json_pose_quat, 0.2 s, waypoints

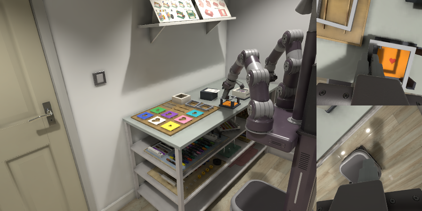R 270 -373 914, 9 -5 -99, -48 -88 -1, 0. L 459 -119 894, 32 2 -95, 6 -100 0, 9. Base. Camera -347 1185 1445, 72 -58 -37, -65 -75 -8
{"right": {"position": [0.270, -0.373, 0.914], "rotation": [0.010, 0.967, -0.248, 0.051], "gripper": 0.000}, "left": {"position": [0.459, -0.119, 0.894], "rotation": [0.006, -0.986, -0.028, -0.165], "gripper": 0.009}, "base": [0.000, 0.000, 0.000]}

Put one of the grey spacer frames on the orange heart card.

{"right": {"position": [0.270, -0.373, 0.913]}, "left": {"position": [0.457, -0.145, 0.887], "rotation": [0.003, -0.986, -0.031, -0.167], "gripper": 0.008}}
